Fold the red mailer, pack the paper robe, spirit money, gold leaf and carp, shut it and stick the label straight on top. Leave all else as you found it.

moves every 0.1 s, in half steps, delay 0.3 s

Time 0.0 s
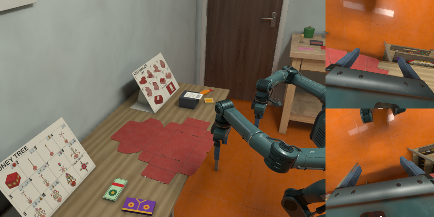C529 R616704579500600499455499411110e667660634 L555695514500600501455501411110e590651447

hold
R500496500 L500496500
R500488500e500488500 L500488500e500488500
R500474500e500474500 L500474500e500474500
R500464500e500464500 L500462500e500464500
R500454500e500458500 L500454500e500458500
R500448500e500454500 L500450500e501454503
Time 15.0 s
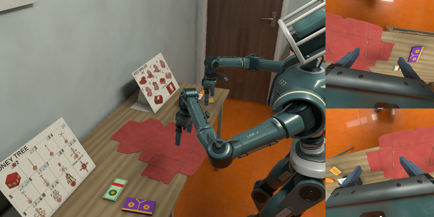C529 R557687617500600500461500408110e622648650 L517687529493600501454498411110e542655460

L507498500500494496500
hold
hold
R508542502502504504460 L492542490502504504460e504496477
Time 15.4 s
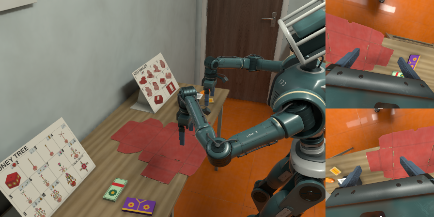C529 R557687617500600500461500408110e622648650 L519686529500600500461500408110e542655461

R517584507505506508460 L484584479502506508460e514506457
R521598508505506508460 L483598474504506509460e521522457
R521594508506506510460 L482596475504506509460
R521596508506504510460 L482596475504506509460
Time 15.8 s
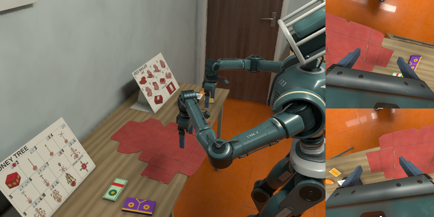C529 R559696617497600501459500409097e626652651 L518696527497600501459500409097e543656457

R519594507504504509460 L484594476506508510460e529538475
R516590505503504506460 L486590480504506509460
R512582503503504506460 L489586487503504506460
R506574501502502504460 L494576494502502504460
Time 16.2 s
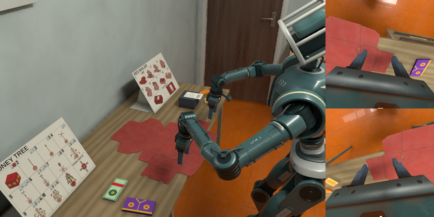C529 R563717619490599505455501411061e634660652 L514717522491599505455500411061e549663450

R502564501500500500460 L501564498501500503460
R498544499500500500466 L502544501500500500466
R500526500 L500526500
R501518498 L500518500
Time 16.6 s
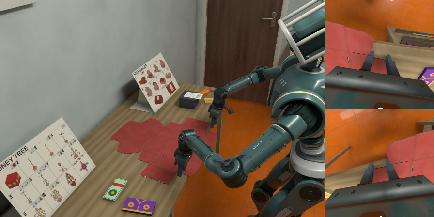C529 R565734619488599507454501411025e637667650 L513734520488599506453500412025e552670449

R501516498 L500516500
R500510500 L500514500
hold
hold
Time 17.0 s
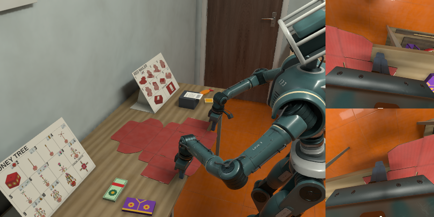C529 R565739619488599507453501412000e637669648 L513738520488599507453500412000e553671450

hold
R491496495 L504508505
R485492489 L506502510
R486492485 L509500519
R494498483 L518500525
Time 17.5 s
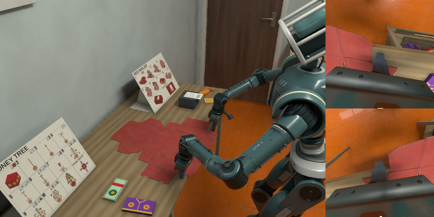C529 R564739619488599507453501412000e636669648 L513738520488599506453500412000e553671450

R518500478 L534500506
R542502476 L549500484
R557500471499498502500e531496514 L564502475
R562500469e534494513 L568502475500498500500e518492457
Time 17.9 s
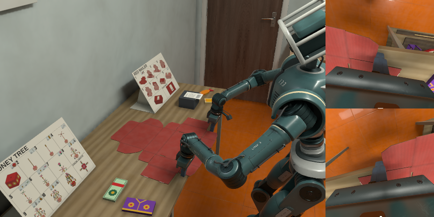C529 R564738615488599508453501412000e635670647 L516738523487599506453499412000e553672451

R558502472 L565502476
R550502474498498499500 L556500480
R531500483 L535500488
R510500492 L513500498
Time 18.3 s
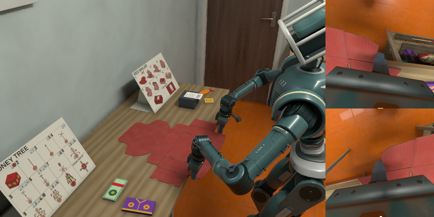C529 R577738610488599508454501411000e642669650 L530738517487599505454499411000e557671442

hold
hold
L502498504
R498496499497500501540 L502498501503500499500
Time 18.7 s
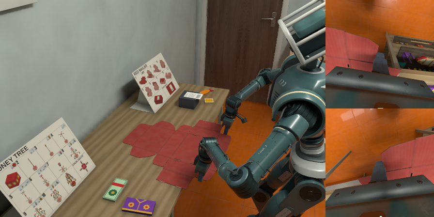C529 R581738608488599508454501411000e644669650 L534738515487599505454499411000e559671440

R502476508497500501540 L497498494
R498456515499500502540 L494500483
R472446500502500501540 L516502477502500504500
R443446478502500501540 L541506478505500508500
R417464463500500500540 L553508480506500510500
